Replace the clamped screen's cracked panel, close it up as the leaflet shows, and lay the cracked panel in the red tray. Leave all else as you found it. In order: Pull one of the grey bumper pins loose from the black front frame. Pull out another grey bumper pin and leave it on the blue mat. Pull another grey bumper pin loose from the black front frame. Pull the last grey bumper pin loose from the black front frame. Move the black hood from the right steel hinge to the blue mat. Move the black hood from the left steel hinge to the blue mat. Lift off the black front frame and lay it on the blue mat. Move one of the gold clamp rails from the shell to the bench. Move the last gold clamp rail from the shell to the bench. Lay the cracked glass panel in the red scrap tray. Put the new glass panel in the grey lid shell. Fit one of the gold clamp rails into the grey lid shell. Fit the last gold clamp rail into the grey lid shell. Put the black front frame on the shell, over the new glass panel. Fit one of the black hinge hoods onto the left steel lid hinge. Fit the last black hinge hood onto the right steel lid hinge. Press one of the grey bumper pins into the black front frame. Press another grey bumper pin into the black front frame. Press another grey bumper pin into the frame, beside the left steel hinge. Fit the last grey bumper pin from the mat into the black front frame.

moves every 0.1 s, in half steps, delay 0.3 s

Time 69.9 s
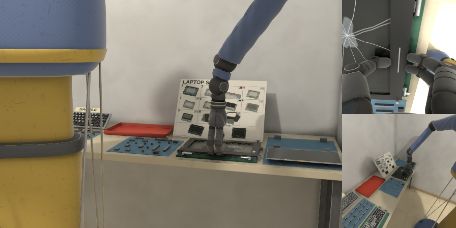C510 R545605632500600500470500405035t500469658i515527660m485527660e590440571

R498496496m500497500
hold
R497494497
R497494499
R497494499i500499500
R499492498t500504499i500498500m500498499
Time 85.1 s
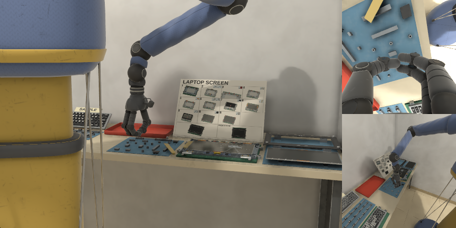C510 R465595666500600500435500424000t500491658i515506659m485505660e554456636

R519496489500512500500t500488502i500512501m500512501
R535496485500520500500t500486501i500515500m500515500
R548498479500528500500m500512500
R561498475500534500500t500495499
R569498472500538500500
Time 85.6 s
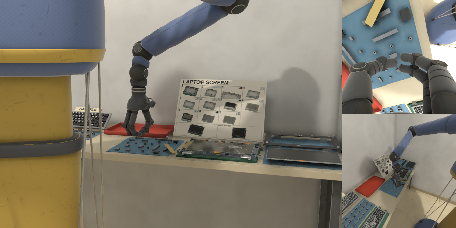C510 R467595665499600500432499427003t500486659i515511660m485511660e556456634

R570496471502540499500
R569498472501540497500e544482441
R565502474499538498500
R558506477500536500500
R548512479500530500500
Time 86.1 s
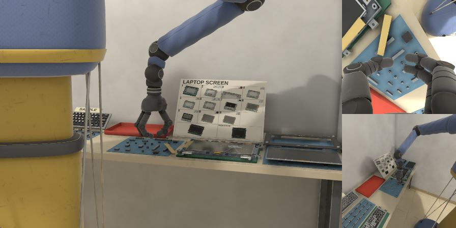C510 R483595660499600500413500451024t500476658i515522660m485522660e567454620

R535516485500522500500
R516518493500512500500
R505516496
R499508498
hold
